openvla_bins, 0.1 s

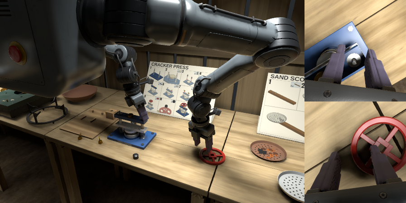R 216 185 920, 21 81 55, 66 30 -69, 50. L -39 62 975, 30 81 49, 37 38 -85, 34. Base. Camera 595, -2 -91 -42

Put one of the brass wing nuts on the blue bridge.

128 128 128 128 128 128 135 128 122 125 128 128 128 180 128 128 128
